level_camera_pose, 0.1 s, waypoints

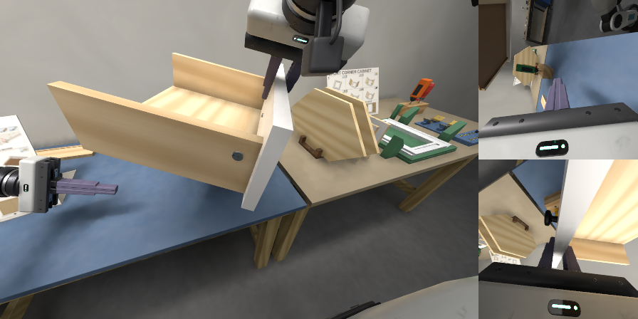R 71 106 345, -3 73 68, -96 -21 18, 19. L -357 349 290, 90 39 21, -26 84 -47, 0. Base. Camera 469, 0 64 77, 100 0 0
R518526336497573568404479518019 L411587323590539521474584453000 B500500500

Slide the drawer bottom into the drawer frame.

R518525336495573568405477518000 L411587322 B510500500
